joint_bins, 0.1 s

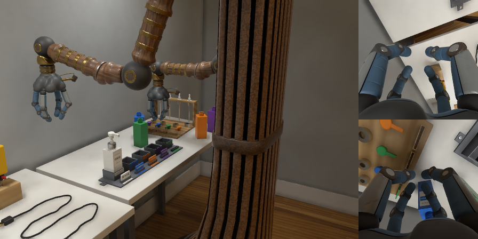R joints -4 -1 10 89 1 -88 -79, 527 -287 120, 0 1 -100, 30 95 1, 26, tips 0 -22 179, 23 0 179, 0 23 179, -23 0 179. L joints 30 13 -20 95 5 -107 17, 615 363 281, 0 0 -100, -91 -43 0, 50, tips 0 35 178, 34 0 179, 0 -35 179, -35 0 179. Torso joints 688. Base. Camera -549 1271 698, 49 -82 -30, -86 -52 0

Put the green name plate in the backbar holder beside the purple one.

131 140 130 111 125 133 140 34 128 128 128 128 128 128 128 128 128 128 128 128 128 128 128 128 128 128 128 66 128 128 128 128 128 128 128 128 128 128 128 128 128 128 128 128
